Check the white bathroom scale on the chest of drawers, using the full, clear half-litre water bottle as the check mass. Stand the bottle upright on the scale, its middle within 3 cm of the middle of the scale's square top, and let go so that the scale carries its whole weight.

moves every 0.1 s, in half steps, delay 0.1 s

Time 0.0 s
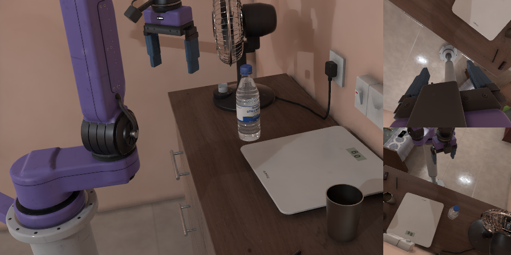C528 R481586490500600500581500441094e456514429

hold
R505500504
R511502512500500500495
R523506526502500499500
R538508541504500498492
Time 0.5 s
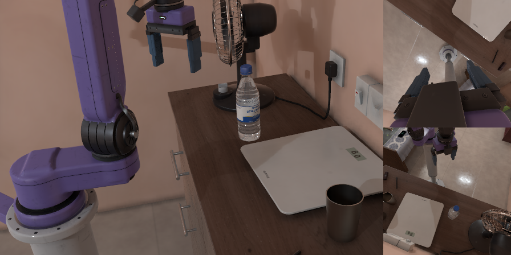C528 R485587494500600501581500441086e458514432

R552512554505500497500
R562514564506500494500
R566516571506500494500
R568518575508500493495
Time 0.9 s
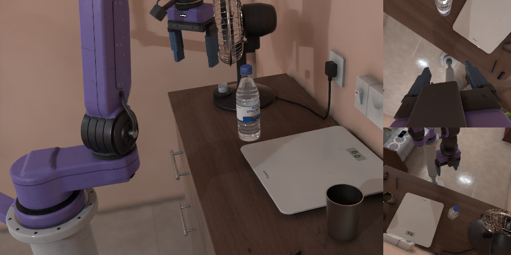C528 R496590506503600504581500441086e464517446

R569518572510500493500
R569518572510500493500
R568520570508500493500
R565522569508500493496
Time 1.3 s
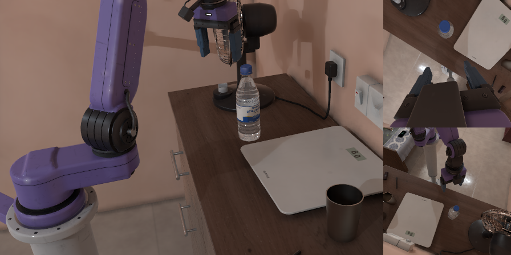C528 R511594522507599510581500441081e473524460

R556524561506500494500
R546524550505500497497
R533520535504500498500
R519516519
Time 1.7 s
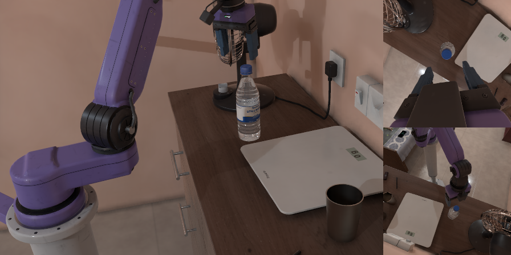C528 R522599533509599513581500441074e480531470

R507510510
R502504504
hold
hold
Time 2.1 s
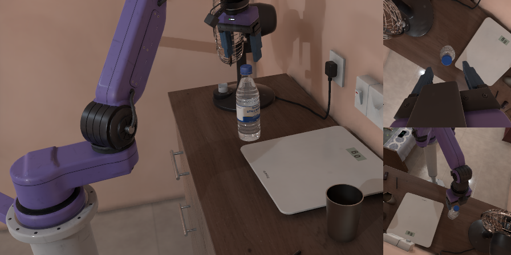C528 R523601534510599514581500441074e480533471

R500502500
R501508502
R502518504502500499492
R504536507
R506548511500500500482e513524511
